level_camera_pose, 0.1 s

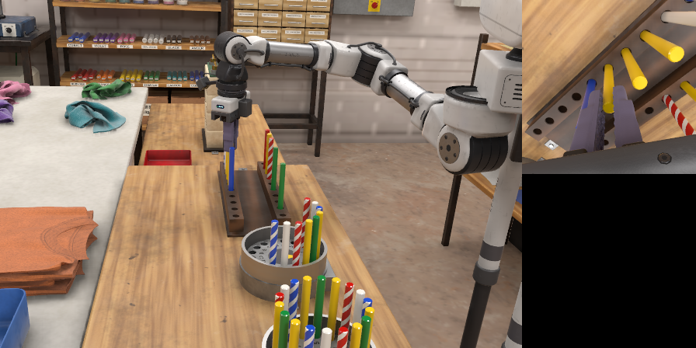R -53 422 1224, 0 100 1, 38 -1 92, 11. Base. Camera 555, 2 37 93, 100 -4 0
R487605556500600501538499592011 B500500500

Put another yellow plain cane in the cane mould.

R487599556500600501538499592000
